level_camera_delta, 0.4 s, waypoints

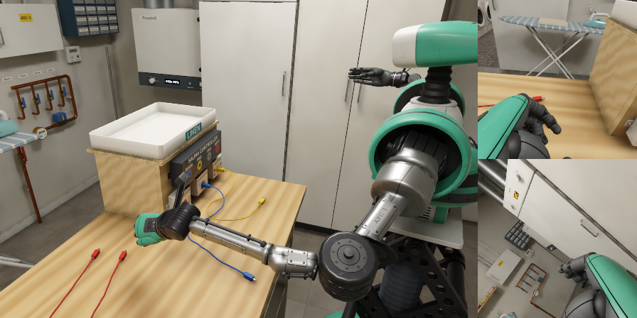R 497 257 1404, -100 2 -3, -3 2 100, 96, tips 15 -12 123, 21 106 124, 4 106 125, -13 107 122, -28 104 102. L -204 546 718, 5 74 67, 100 0 -7, 19, tips 15 -23 124, 15 -71 125, 6 -43 74, -10 -40 66, -21 -39 60. Base. Camera 1540, 1 43 91, 100 -1 0

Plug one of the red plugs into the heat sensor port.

R501501502500500500500 L500500501500500500501t500500500i500501500m500500500r500500500l501500500 B497570500
